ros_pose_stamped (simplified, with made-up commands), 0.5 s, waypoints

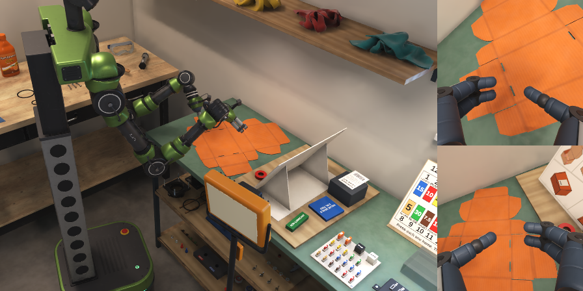R 676 -169 186, 70 4 -71, -1 -100 -7, 40, tips 0 -29 129, 12 28 131, -12 28 131. L 616 62 91, 56 -11 -82, -50 -83 -23, 41, tips 0 29 129, 12 -28 131, -12 -28 131. Base. Camera -149 -1681 1315, 35 73 -59, 92 -40 5
right_pose: {position: {x: 0.6758, y: -0.1691, z: 0.1865}, orientation: {x: -0.924, y: 0.017, z: -0.380, w: 0.028}}
right_gripper: {position: 0.0402}
right_thumb: {thumb_x: 0.0000, thumb_y: -0.0291, thumb_z: 0.1291}
right_index: {index_x: 0.0115, index_y: 0.0282, index_z: 0.1310}
right_middle: {middle_x: -0.0115, middle_y: 0.0282, middle_z: 0.1310}
left_pose: {position: {x: 0.6165, y: 0.0620, z: 0.0910}, orientation: {x: -0.909, y: 0.287, z: -0.300, w: 0.033}}
left_gripper: {position: 0.0406}
left_thumb: {thumb_x: 0.0000, thumb_y: 0.0294, thumb_z: 0.1293}
left_index: {index_x: 0.0115, index_y: -0.0282, index_z: 0.1308}
left_middle: {middle_x: -0.0115, middle_y: -0.0282, middle_z: 0.1308}
base: {forward: 0.0000, left: 0.0000, turn_left: 0.000}

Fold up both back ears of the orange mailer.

right_pose: {position: {x: 0.6762, y: -0.1687, z: 0.1736}, orientation: {x: -0.924, y: 0.017, z: -0.380, w: 0.028}}
right_thumb: {thumb_x: 0.0000, thumb_y: -0.0296, thumb_z: 0.1292}
right_index: {index_x: 0.0115, index_y: 0.0283, index_z: 0.1309}
right_middle: {middle_x: -0.0115, middle_y: 0.0283, middle_z: 0.1309}
left_pose: {position: {x: 0.6168, y: 0.0623, z: 0.0782}, orientation: {x: -0.908, y: 0.286, z: -0.303, w: 0.034}}
left_gripper: {position: 0.0408}
left_thumb: {thumb_x: 0.0000, thumb_y: 0.0299, thumb_z: 0.1292}
left_index: {index_x: 0.0115, index_y: -0.0280, index_z: 0.1308}
left_middle: {middle_x: -0.0115, middle_y: -0.0280, middle_z: 0.1308}
base: {forward: 0.0000, left: -0.0001, turn_left: 0.000}
